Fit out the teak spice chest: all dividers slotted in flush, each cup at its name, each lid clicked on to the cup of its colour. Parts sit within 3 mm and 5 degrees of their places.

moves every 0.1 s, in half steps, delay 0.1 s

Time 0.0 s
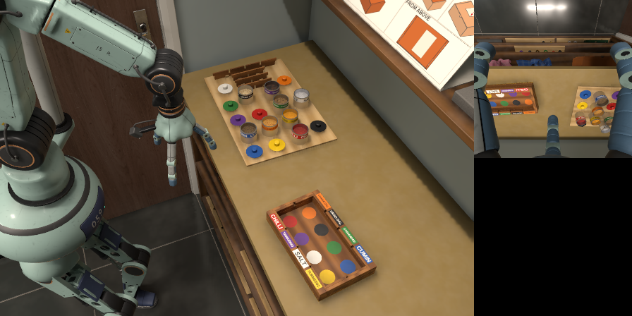C549 R461706429500600500515500599142t500418647i571541647m429541647e387598429

hold
B501500502
B503500509
B506500518
B509501528
B512501536
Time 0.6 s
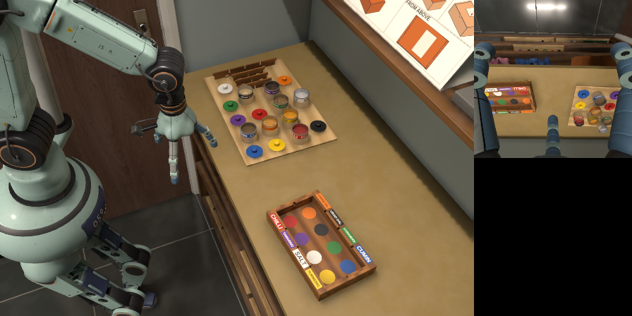C549 R462706432500600500512500599142t500418647i571541647m429541647e389598429

B514501545
B517501552
B519501558
B521502564
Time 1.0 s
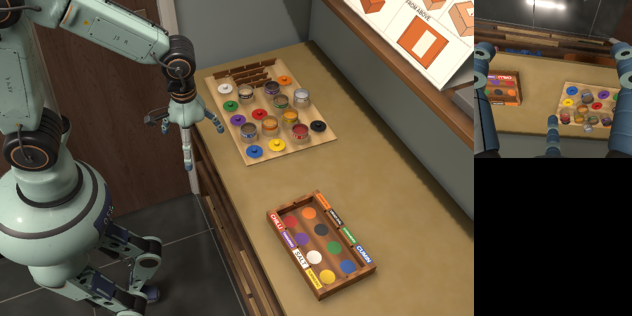C549 R467706443500600500499500600142t500418647i571541647m429541647e395598431

B523502570
B524502574
B524503576
B525503579
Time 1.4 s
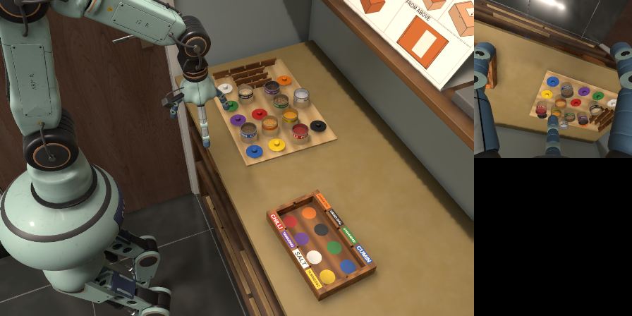C549 R473706462500600500478500597142t500418647i571541647m429541647e404598435

B526503581
B526503580
B526502580
B525502577
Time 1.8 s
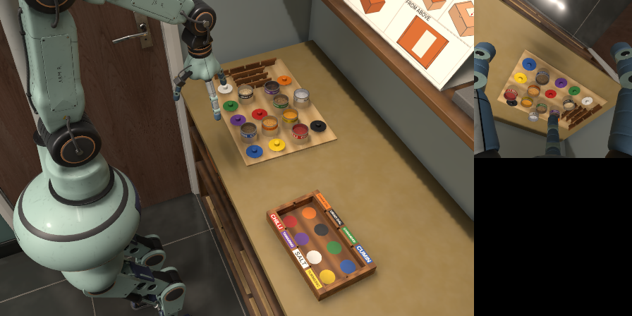C549 R473706485500600500455500589142t500418647i571541647m429541647e414598442

B524502574
B523502571
B521502565
B519502560
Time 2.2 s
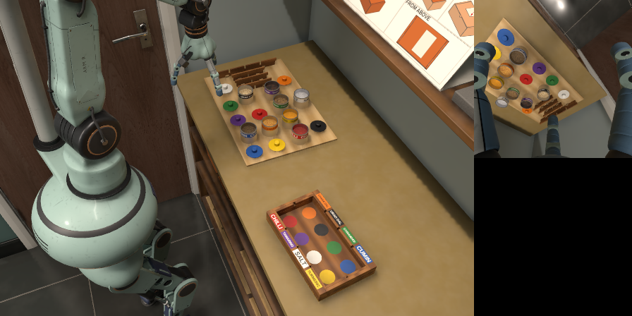C549 R469706505500600500436500576142t500418647i571541647m429541647e421598450

B517502553
B515501545
B512501537
B509500529
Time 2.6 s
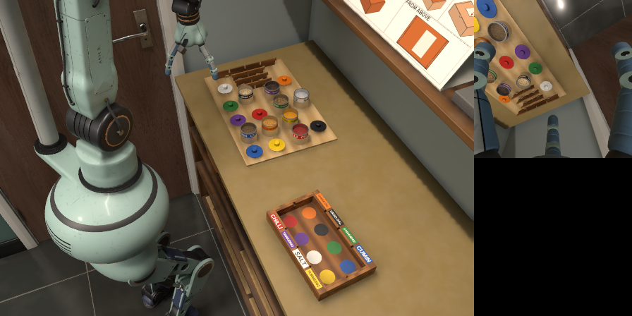C549 R463706520500600500424500565142t500418647i571541647m429541647e424598457

B506500520
B504500511
hold
hold
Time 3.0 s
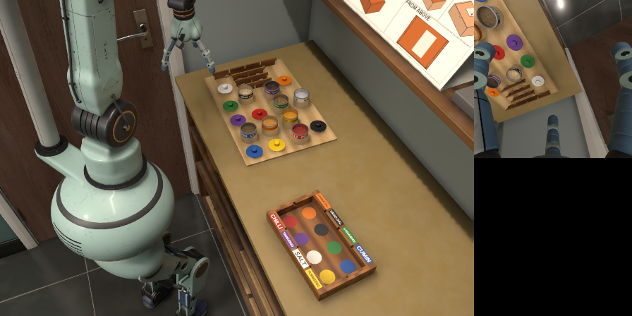C549 R460706525500600500420500560142t500418647i571541647m429541647e426598460

hold
hold
hold
hold
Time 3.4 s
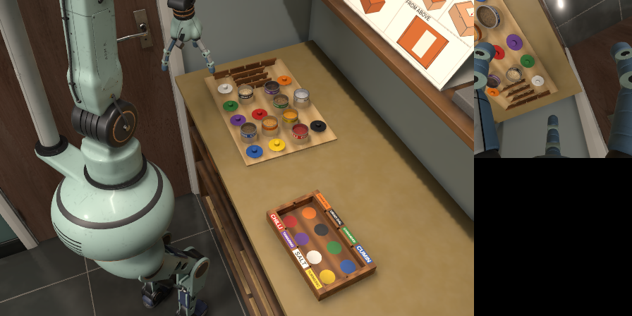C549 R460706525500600500420500560142t500418647i571541647m429541647e426598460

R501488502e500490500
R502472504502500499500e500472500
R504462505e501458502
R503468503e502460505
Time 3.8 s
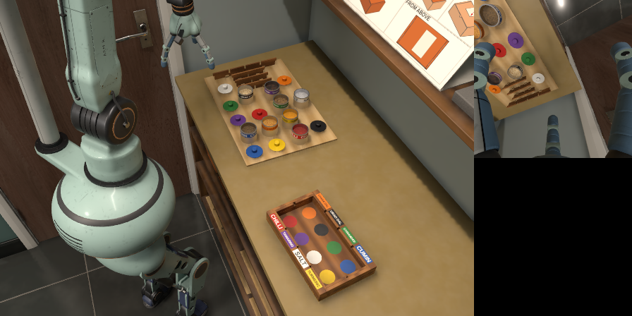C549 R460702525501600501420500560142t500418647i571541647m429541647e425596460

R499486498498500501500e502474505
R495500493
R495504493498500501500
hold
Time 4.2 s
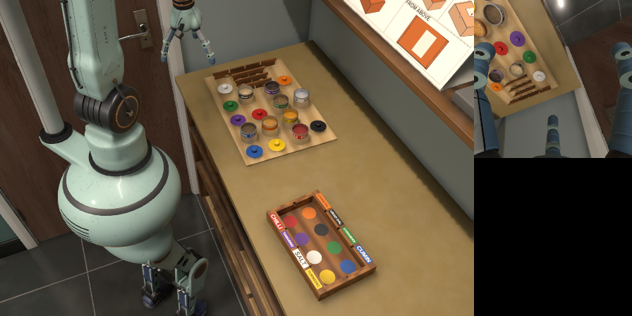C549 R461699526500600500420500560142t500418647i571541647m429541647e426589461

R500496500
hold
R507506510500502500500t500511500i491495500m509495500
R514518522500506500500t500512500i490494500m510494500
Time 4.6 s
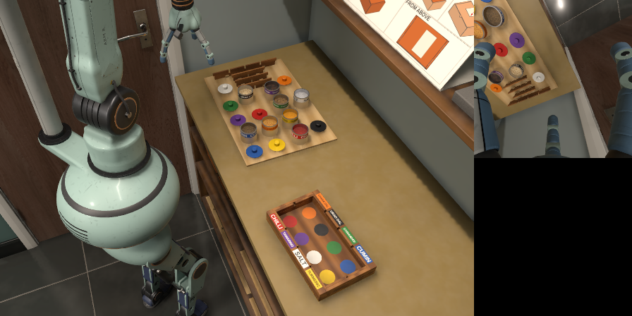C549 R460699525500600500420500560142t500419647i570541647m430541647e426590461

R524530540500508500500t500510499i491495499m509495499
R536544558500512500500t500507499i491495499m509495499
R545554572500516500500t500506500i490494500m510494500
R547558578502518499500t500506500i489494500m511494500
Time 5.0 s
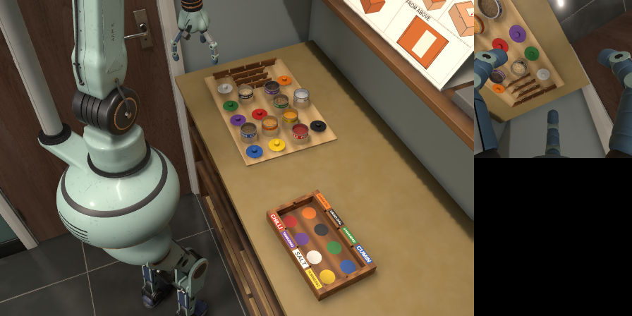C549 R466707535500600500425500566116t500433646i557533646m443533646e432593472

R547556578502518499500t500506500i489494500m511494500
R546554576502518499500t500507500i490494500m510494500
R547558578502518499500t500508500i490494500m510494500
R546558576502516499500t500508500i490494500m510494500
